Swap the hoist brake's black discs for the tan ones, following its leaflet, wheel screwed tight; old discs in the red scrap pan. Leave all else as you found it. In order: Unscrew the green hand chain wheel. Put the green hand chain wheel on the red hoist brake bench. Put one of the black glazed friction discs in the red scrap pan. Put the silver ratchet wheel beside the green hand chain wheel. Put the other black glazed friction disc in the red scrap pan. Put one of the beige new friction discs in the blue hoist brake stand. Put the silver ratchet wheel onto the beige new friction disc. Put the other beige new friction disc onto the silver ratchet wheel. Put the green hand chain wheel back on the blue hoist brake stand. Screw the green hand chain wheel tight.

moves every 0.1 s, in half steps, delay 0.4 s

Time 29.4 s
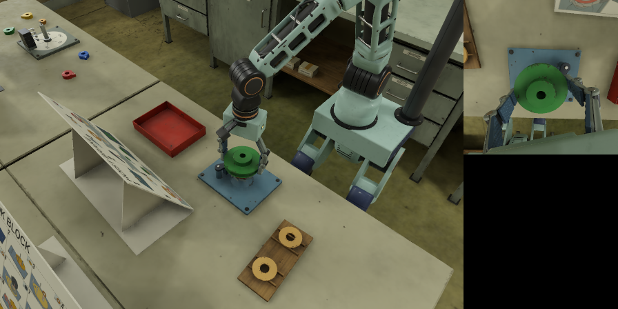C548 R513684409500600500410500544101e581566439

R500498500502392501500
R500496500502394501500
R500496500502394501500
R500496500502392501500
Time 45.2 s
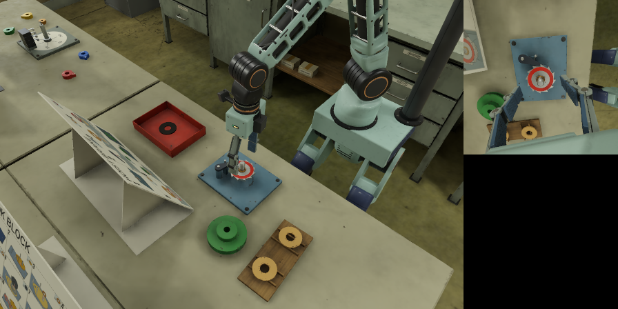C548 R513679409500600500553500585088e576565452

R500530500
R500520500
R500516500
R500512500
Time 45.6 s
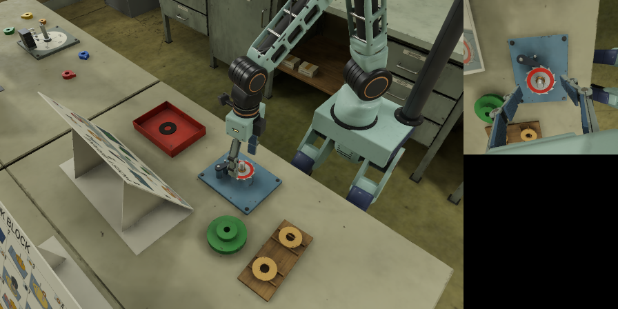C548 R513683409500600500553500585088e574566452

R500506500
R500504500
hold
R500500500500500500483
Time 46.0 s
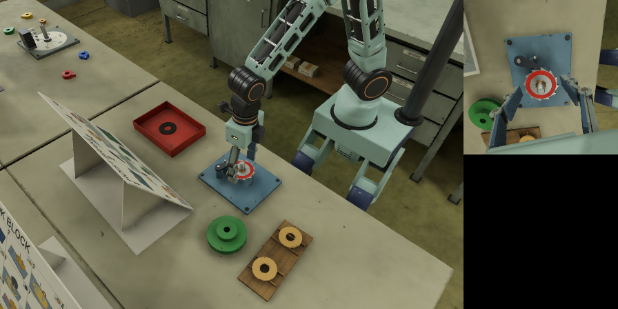C548 R513689409500600500553500584088e571567451

hold
hold
hold
hold
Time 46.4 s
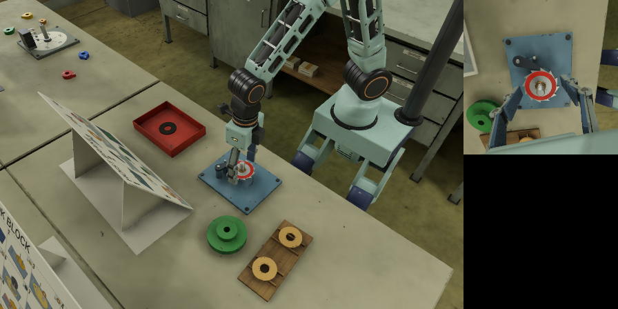C548 R513690409500600500553500585088e571567450

hold
R500496500
R500488500
R500480500
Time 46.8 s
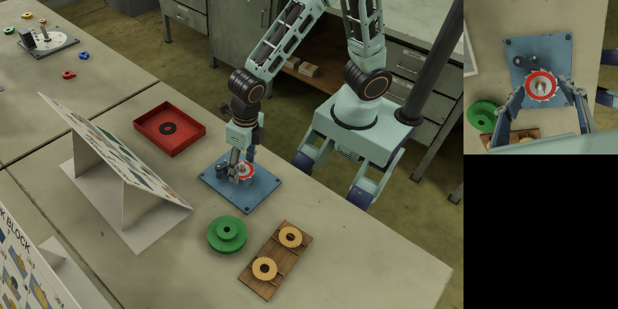C548 R513690409500600500553500585077e571567450

R500474500
R500462500
R500444500
R496440483
R488456451
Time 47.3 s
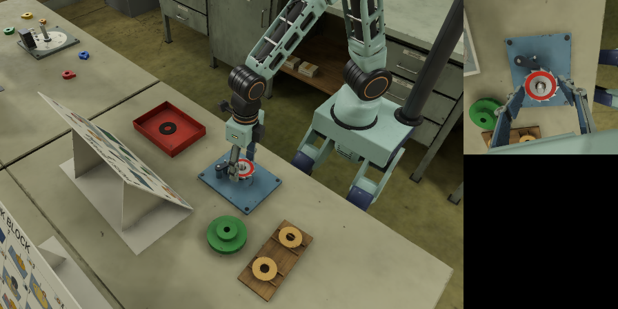C548 R513687409500600500553500585077e572566451

R483476423
R478490408
R477498405
R478500403
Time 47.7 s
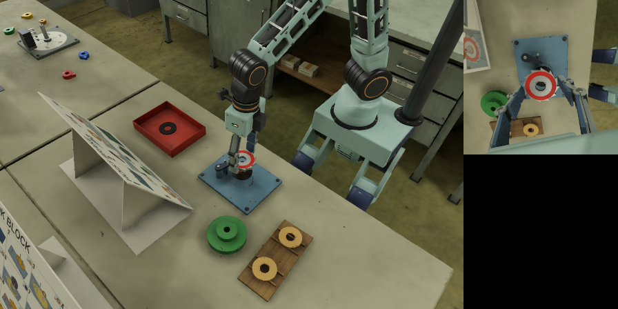C548 R513676406500600500553501584077e576565452

R479502406
R477504405
R477518412
R483540430
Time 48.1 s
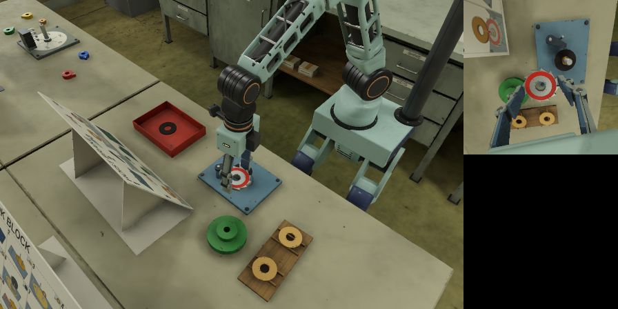C548 R508674387500600501553499585077e567570444

R489548454
R493540478
R500524494
hold
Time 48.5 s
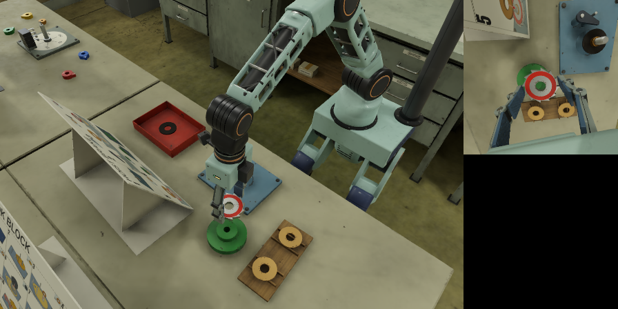C548 R503677367500600501553499585077e558579432

hold
hold
hold
R498512499
